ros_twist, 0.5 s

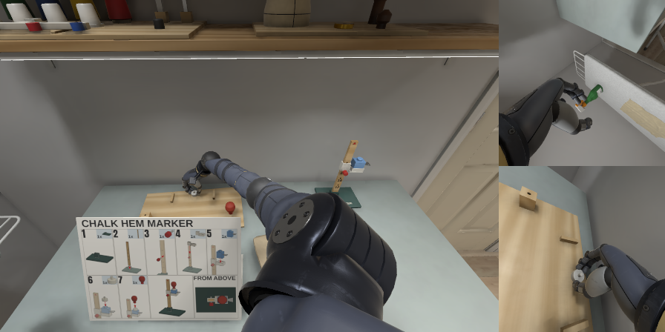R 608 -551 777, 0 0 -100, 100 7 0, 22, tips 15 27 124, 24 64 125, 6 64 125, -10 40 65, -21 39 59. L 640 110 1128, 58 73 -37, -58 69 43, 38, tips 15 -20 125, 24 -73 125, 6 -73 125, -10 -40 66, -22 -39 59. Base. Head -63 39. Camera 89 -76 1456, 35 -69 -63, -89 -46 0

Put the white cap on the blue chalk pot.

right_twist: {linear: {x: -0.003, y: 0.000, z: 0.032}, angular: {x: 0.00, y: 0.00, z: 0.00}}
right_gripper: {position: 0.000}
right_thumb: {thumb_x: 0.001, thumb_y: 0.019, thumb_z: -0.009}
right_index: {index_x: -0.001, index_y: -0.015, index_z: -0.006}
right_middle: {middle_x: 0.000, middle_y: -0.012, middle_z: -0.004}
right_ring: {ring_x: 0.000, ring_y: 0.000, ring_z: -0.008}
right_little: {little_x: 0.002, little_y: 0.002, little_z: -0.005}
left_twist: {linear: {x: 0.000, y: 0.000, z: 0.000}, angular: {x: 0.00, y: 0.00, z: 0.00}}
left_gripper: {position: 0.039}
left_thumb: {thumb_x: 0.000, thumb_y: 0.000, thumb_z: 0.000}
left_index: {index_x: 0.000, index_y: 0.000, index_z: 0.000}
left_middle: {middle_x: 0.000, middle_y: 0.000, middle_z: 0.000}
left_ring: {ring_x: 0.000, ring_y: 0.000, ring_z: 0.000}
left_little: {little_x: 0.000, little_y: 0.000, little_z: 0.000}
cmd_vel: {linear: {x: 0.000, y: 0.000}, angular: {z: 0.000}}
head: {pan: 0.00, tilt: 0.00}
